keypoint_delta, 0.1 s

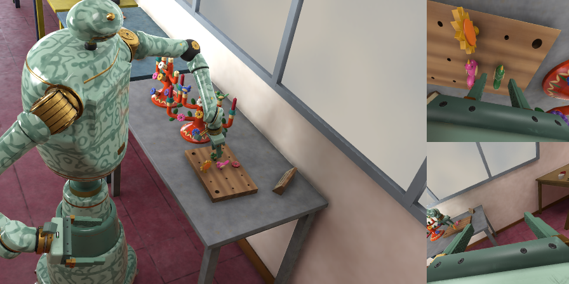R -161 969 777, 94 21 27, 25 12 -96, 110. L 197 1234 1540, 22 97 10, -37 -1 93, 47. Base. Camera 2112, 9 61 79, 99 -15 0

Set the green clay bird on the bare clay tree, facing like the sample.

R500500500 L500507501500501500501501500 B500500500
